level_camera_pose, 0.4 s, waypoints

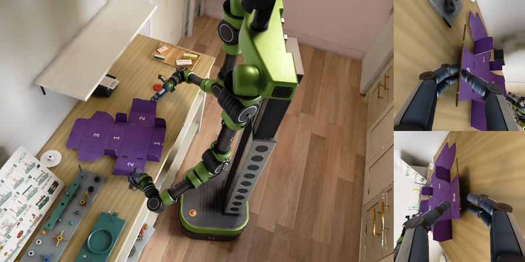R -115 1501 1316, -70 51 -51, 6 74 66, 30, tips 0 -25 146, 12 23 147, -12 23 147. L -188 1529 822, -62 52 59, 3 -74 67, 0, tips 0 8 144, 12 -5 146, -12 -6 146. Base. Camera 2434, 7 80 59, 100 -9 0
R471875579430551449506574566030t500500500i500500500m500500500 L453882455438552559503426567000t500500500i500500500m500500500 B500500500

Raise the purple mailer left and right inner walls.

R465881574430550449506576565030 L453882455438551559503426567000t500474484i500524486m500524486
